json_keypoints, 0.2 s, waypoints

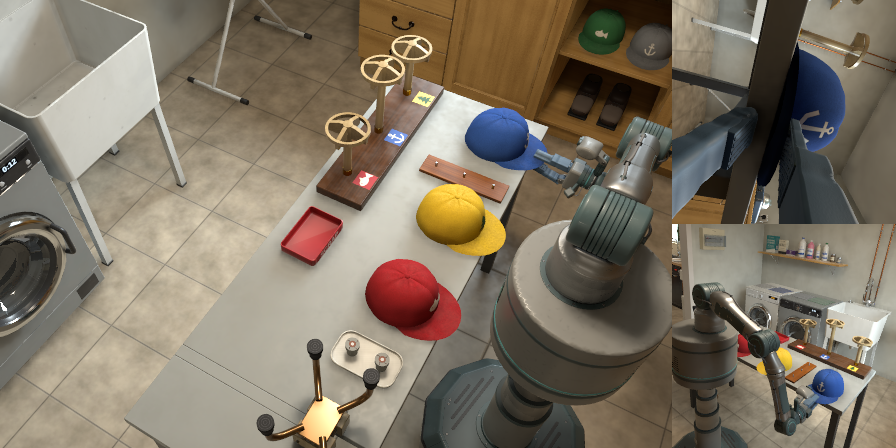R 359 -510 11, 98 17 6, -6 -2 100, 26. Base. Camera -67 892 1422, 40 -45 -80, -75 -66 0
{"arm": {"points": [241.3, -531.2, 3.8, 360.7, -510.0, -11.7, 357.8, -510.9, 34.7]}, "base": [0.0, 0.0, 0.000]}

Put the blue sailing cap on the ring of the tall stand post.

{"arm": {"points": [241.0, -531.0, 4.1, 359.6, -510.2, 1.5, 358.3, -510.5, 22.0]}, "base": [0.1, -0.3, 0.000]}
